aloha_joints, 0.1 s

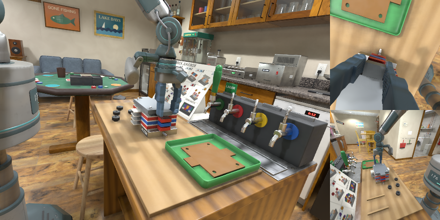R joints 36 50 89 0 41 -122, 531 -360 109, 0 0 -100, -100 6 0, 39. Torso joints 258. Camera 228 -828 295, 53 79 -30, 84 -53 10
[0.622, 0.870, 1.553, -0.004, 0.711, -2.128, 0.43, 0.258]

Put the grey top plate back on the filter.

[0.624, 0.874, 1.550, 0.006, 0.713, -2.137, 0.32, 0.258]
